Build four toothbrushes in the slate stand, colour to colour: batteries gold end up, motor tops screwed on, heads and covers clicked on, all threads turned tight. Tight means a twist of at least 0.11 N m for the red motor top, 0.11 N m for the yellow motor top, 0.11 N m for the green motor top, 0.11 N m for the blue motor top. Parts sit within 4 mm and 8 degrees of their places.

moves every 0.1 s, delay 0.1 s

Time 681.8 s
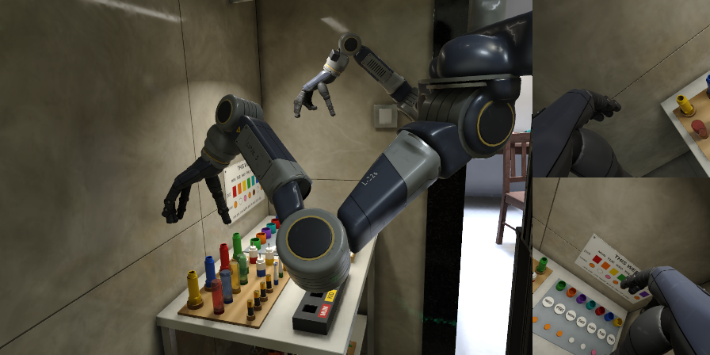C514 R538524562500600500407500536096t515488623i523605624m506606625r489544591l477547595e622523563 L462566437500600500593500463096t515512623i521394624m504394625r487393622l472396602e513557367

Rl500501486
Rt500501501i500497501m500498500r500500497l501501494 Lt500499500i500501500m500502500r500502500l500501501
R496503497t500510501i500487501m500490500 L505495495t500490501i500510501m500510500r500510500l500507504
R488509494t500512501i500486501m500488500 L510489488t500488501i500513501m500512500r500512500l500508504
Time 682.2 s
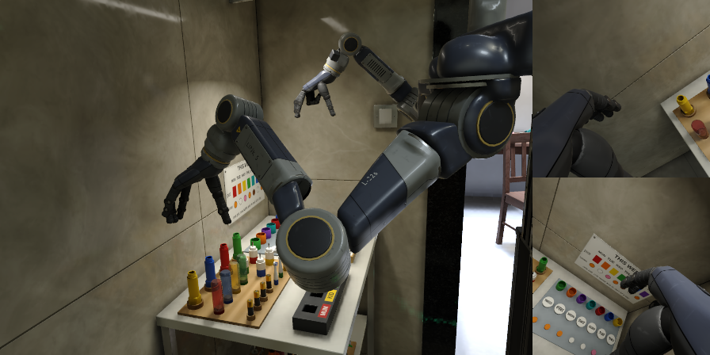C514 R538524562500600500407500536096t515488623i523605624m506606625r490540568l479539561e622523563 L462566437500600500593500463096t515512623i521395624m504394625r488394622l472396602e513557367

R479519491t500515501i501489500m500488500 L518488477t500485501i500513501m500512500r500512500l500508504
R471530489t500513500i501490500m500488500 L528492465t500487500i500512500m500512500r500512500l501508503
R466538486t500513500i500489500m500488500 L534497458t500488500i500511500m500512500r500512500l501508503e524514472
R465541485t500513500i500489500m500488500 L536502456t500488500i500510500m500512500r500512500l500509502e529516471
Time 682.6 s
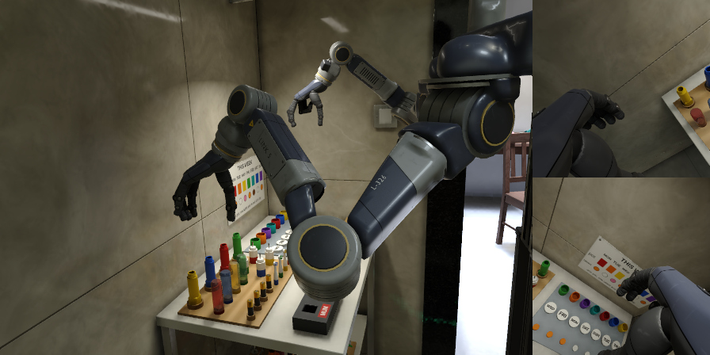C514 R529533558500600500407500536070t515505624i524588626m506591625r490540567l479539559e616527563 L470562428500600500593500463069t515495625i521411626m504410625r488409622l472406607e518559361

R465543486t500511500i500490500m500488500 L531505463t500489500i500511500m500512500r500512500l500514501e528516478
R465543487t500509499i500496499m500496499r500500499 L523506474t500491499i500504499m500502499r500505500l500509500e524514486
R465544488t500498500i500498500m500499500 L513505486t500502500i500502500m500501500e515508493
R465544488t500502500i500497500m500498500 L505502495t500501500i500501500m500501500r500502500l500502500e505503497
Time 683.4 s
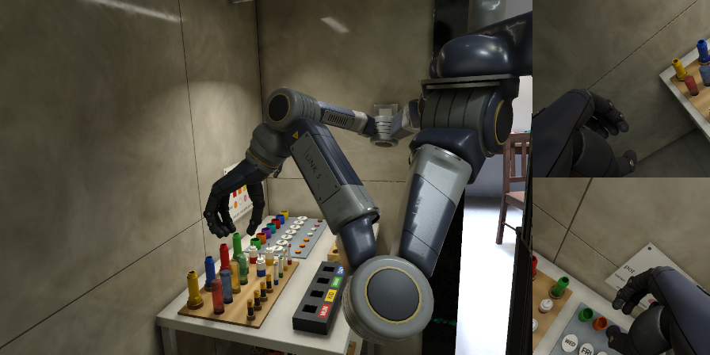C514 R496575545501600500407501536026t516529623i523569625m506570624r490541565l479539559e592544557 L484564412500600500593500464029t516473623i521430625m504427625r488425622l473423609e532566351

R466543487e471515485
R466544488e470514483
R466543489e470513481
R467540489e470510480
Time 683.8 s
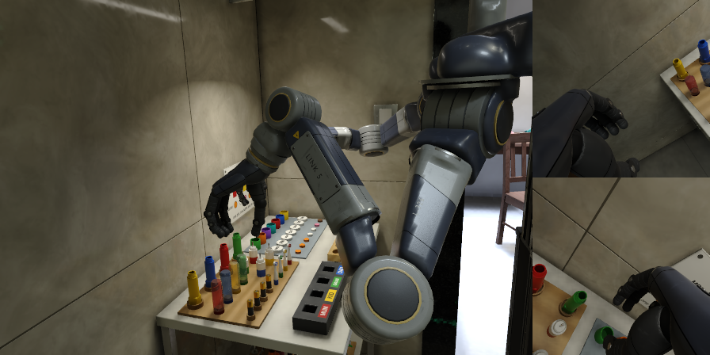C514 R480594538501600500407501536039t515520624i524574625m506574625r490540566l479539560e579550549 L485564412500600500593500464039t515480624i521426625m504426625r488425622l473424609e532566351

R473533491
R480523493
R489512496
hold
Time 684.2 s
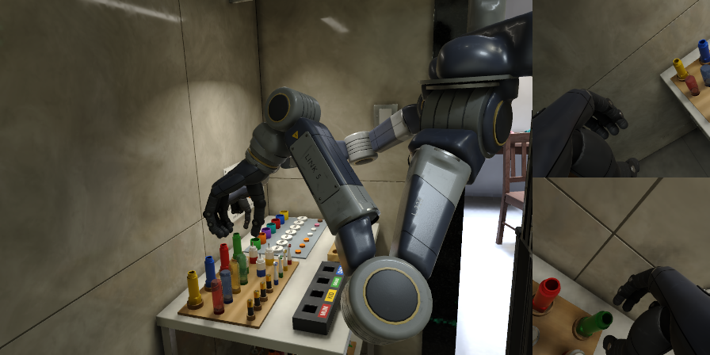C514 R470607534501600500407501536039t515520624i524574625m506574625r490540566l479539560e572553543 L484564412500600500593500464039t515480624i521426625m504426625r488425622l473424609e532566351

R501499501
hold
L501500500
hold
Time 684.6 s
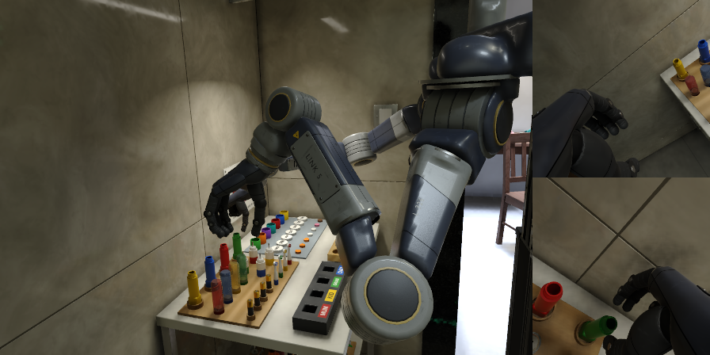C514 R469608534500600500407500536039t515520624i524574625m506574625r490540566l479539560e571553542 L485564412500600500593500464039t515480624i521426625m504426625r488425622l473424609e532566351

L501500500
R502498500 L501501500
hold
hold
hold
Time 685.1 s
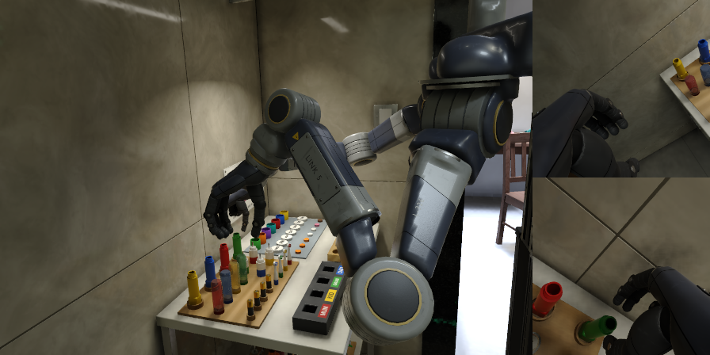C514 R469608534500600500407500536039t515520624i524574625m506574625r490540566l479539560e571553542 L485564412500600500593500464039t515480624i521426625m504426625r488425622l473424609e532567351

R501510501t500505500i500495500m500495500
R501520501
R501523500t500505500i500495500m500495500
R501521500t500504500i500495500m500495500
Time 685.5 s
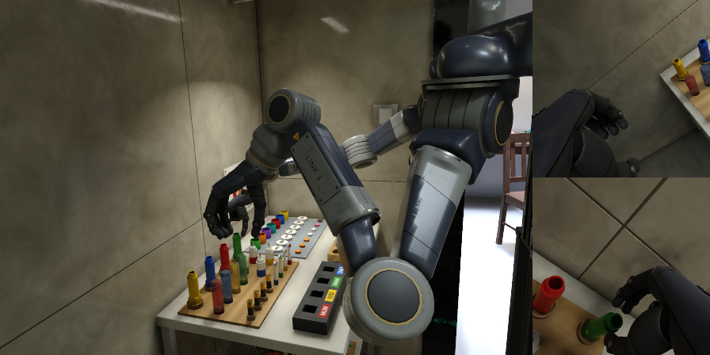C514 R469615534500600500407500536030t515525624i524569625m506569625r490540566l479539560e571556540 L484564412500600500593500464039t515480624i521426625m504426625r488425622l473424609e532567351

R501512500t500504500i500495500m500495500
Ri500494500m500495500
Rt500504500i500494500m500495500
Rt500502500i500499500m500499500
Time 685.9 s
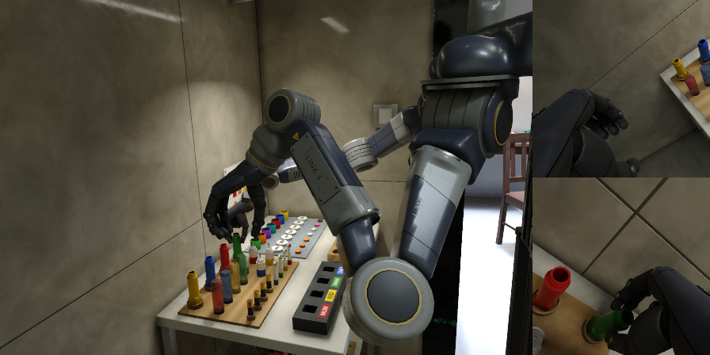C514 R469618534500600500407500536022t515527625i524564626m506564626r490540566l479539560e571557539 L485564412500600500593500464039t515480624i521426625m504426625r488425622l473424609e532567351

Rt501507498i499498499m500498499r500500499l500500499
R501498500t501513497i499496498m500496498r500500497l500500497
R501489500t501513496i499494498m500495497l501500497e498493504
R502476499t501513497i499492498m500493498r500500497
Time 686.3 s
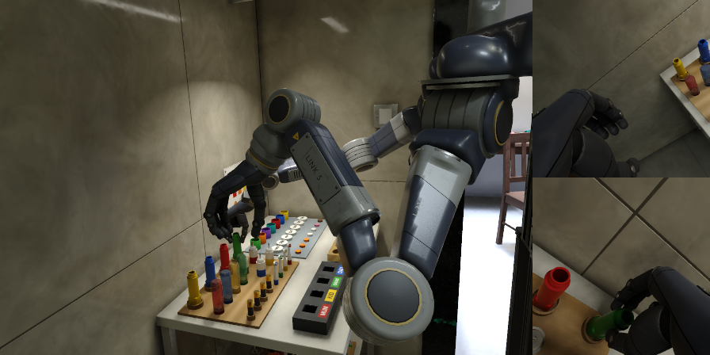C514 R469616534500600500407500536020t515529624i524564625m506564625r490540564l479539557e571556540 L484564412500600500593500464039t515480624i521426625m504426625r488425622l473424609e532567351

R506463496m500493498r500500497l501501498
R511454491l500500498
R523458480r500500497l500500498e512490513
R535467470r500500497l500500498e517496512
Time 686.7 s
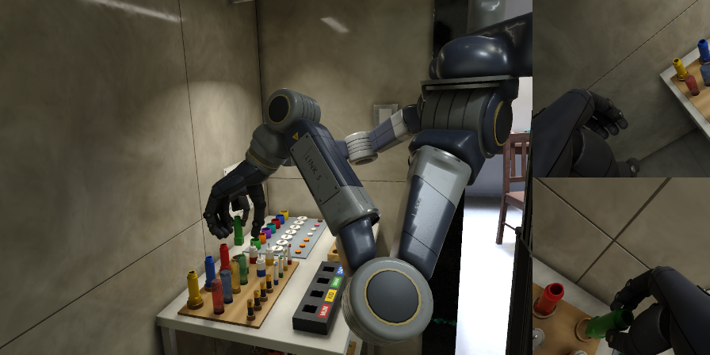C514 R474599530500600500407499537020t515528624i524563626m506564626r491540561l479540555e574551546 L484564412500600500593500464039t515480624i521426625m504426625r488425622l473424609e532567351

R542479464e519504508
R544489461i499494498r499501497l500501498e518508504
R545496459499501499500e516511501
R545501459e514513498
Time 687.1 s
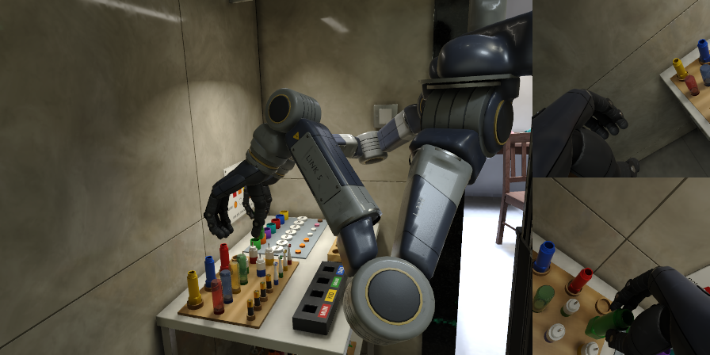C514 R493593514499600500407499537020t515528624i524563625m506563626r490541557l479541553e583555549 L485564412500600500593500464039t515480624i521426625m504426625r488425622l473424609e532567351

R545506459r500501499l500501498e512515496
R545509459e510516494
R545512460e509518491
R544516461r500502499e508518489
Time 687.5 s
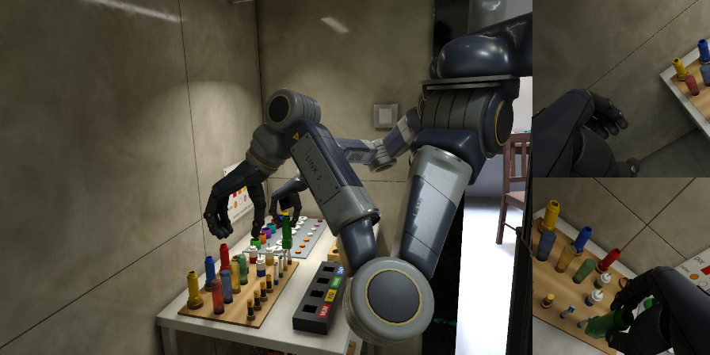C514 R511595499499600500407499538020t515528624i524563625m506563626r490541556l478542551e588560547 L485564412500600500593500464039t515480624i521426625m504426625r488425622l473424609e532567351

R541521463e507518488
R536525467e506517487
R526525477e506512490
R515521487500501500500e505507494
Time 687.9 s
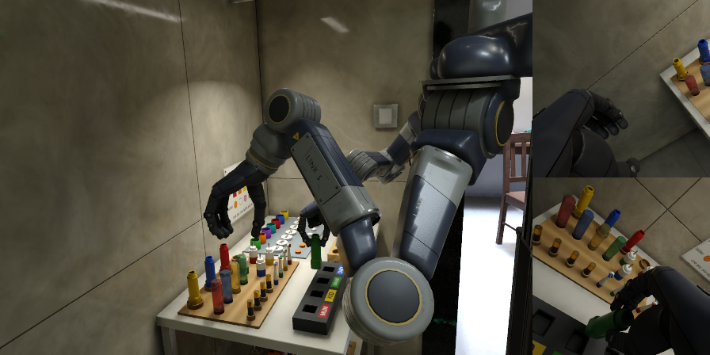C514 R528605485500600500407500537020t515528624i524563625m506563626r490543556l478542551e592568543 L485564412500600500593500464039t515480624i521426625m504426625r488425622l473424609e532567351

R507513495
hold
hold
hold
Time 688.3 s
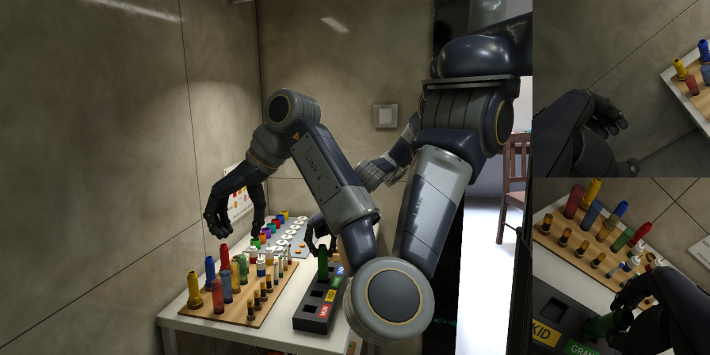C514 R531610483500600500408500538020t515528624i524563625m506563626r490543556l478542551e593570541 L484564412500600500593500464039t515480624i521426625m504426625r488425622l473424609e532567351

R500501500501502499500
R500504499502505498500
R501509499502504499500
R501513500 L501499500
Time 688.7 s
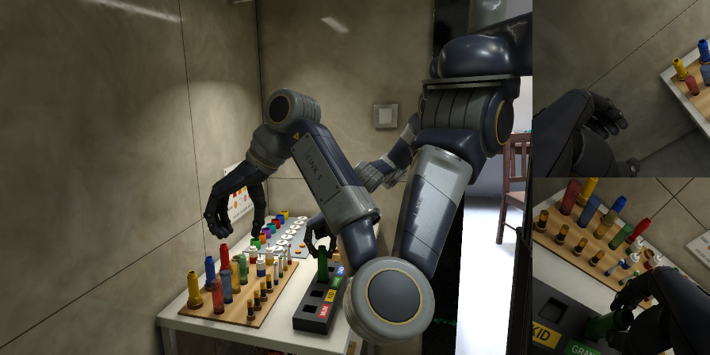C514 R531612483501600502410500543020t515528624i524563625m506563626r490543556l478542551e592572539 L484564412500600500593500464039t515480624i521426625m504426625r488425622l473424609e532567351

R502514501
R502513500
R501508500
hold
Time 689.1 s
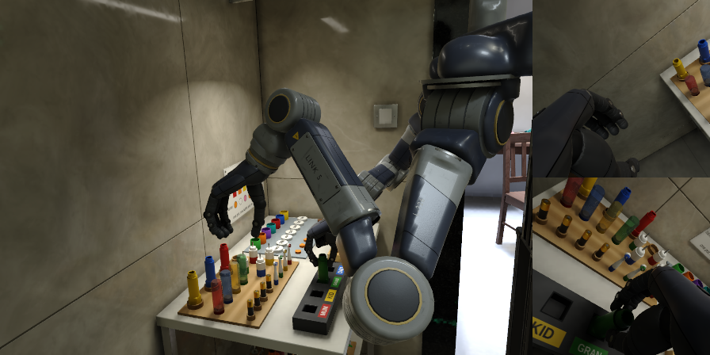C514 R531617483501600502410500543020t515528624i524563625m506563626r490543556l478542551e593572539 L485564412500600500593500464039t515480624i521426625m504426625r488425622l473424609e532567351

R501499500t502514496m500493497
hold
Rt502510498i499495499m500495498
Rt500503499i500498499m500498499
R501500500500501500500t500499500i500501500m500501500
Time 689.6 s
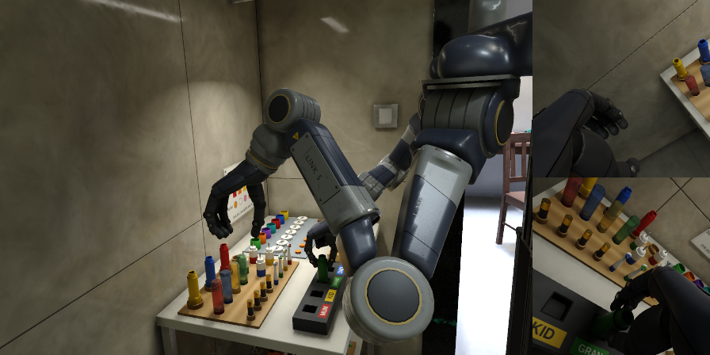C514 R531617483501600502410500543020t516528624i524563625m507563625r490543556l478542551e593572539 L484564412500600500593500464039t515480624i521426625m504426625r488425622l473424609e532567351

R501499500t499498500i500502500m500502500
R501497500500499500500t500497500i500503500m500504500
R501488500t500496500i500504500m500504500
R499478501t500494500i500508500m500508500r500498504l500499504
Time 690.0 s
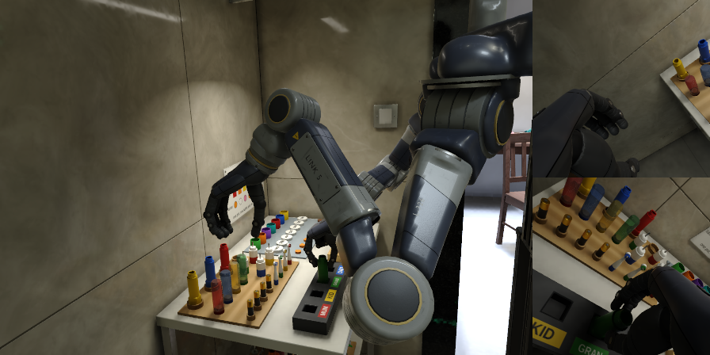C514 R531617483501600502410500543025t515526625i524565625m507566625r490543556l478542551e593572539 L484564412500600500593500464039t515480624i521426625m504426625r488425622l473424609e532567351

R490470505r500499504l500499503e488494502
R477466511r500498507l501498505e482490504
R463473518500499500500l500500503e480487506
R453485523500498500500r500500503l500500503e482486506
